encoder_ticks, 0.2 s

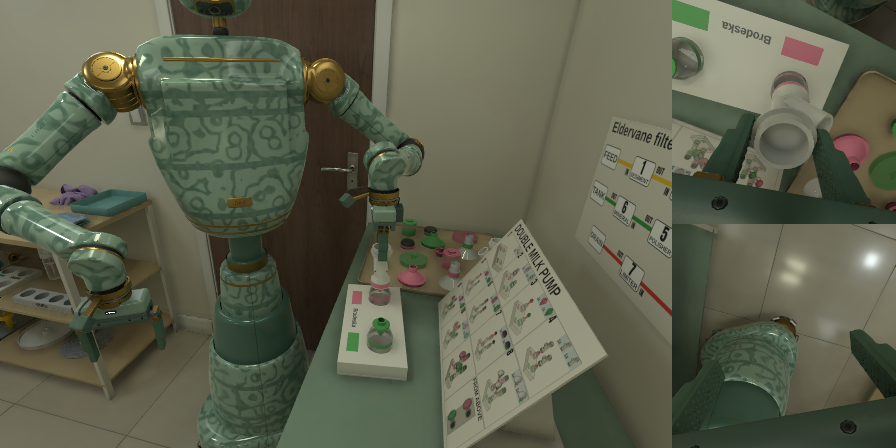R joints 37 46 -69 101 77 -91 80, 361 -243 864, 0 0 -100, 0 -100 0, 110. L joints 8 53 -22 127 94 -126 157, 314 313 981, 3 2 -100, -95 32 -2, 51. Torso joints 464. Base. Camera 976 12 1366, -88 25 -40, 27 96 0
2473,2577,1257,3201,2924,1013,2957,110,2137,2650,1798,3490,3118,619,3839,51,464,0,0,2048

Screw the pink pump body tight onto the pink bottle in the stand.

2473,2576,1257,3201,2924,1012,2958,110,2112,2641,1820,3494,3104,630,3587,41,465,0,0,2048
